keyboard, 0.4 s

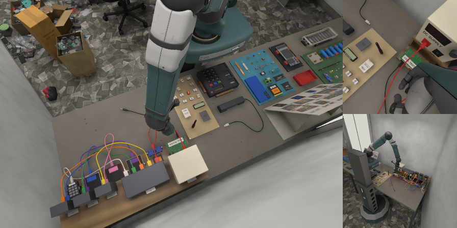R -11 746 276, -21 71 67, 42 69 -60, 5, tips 17 32 107, 18 62 108, 6 43 74. Base. Camera 1690, 3 93 38, 100 -3 0

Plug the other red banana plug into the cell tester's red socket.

> a13 f5 w9 i2 q15 l5
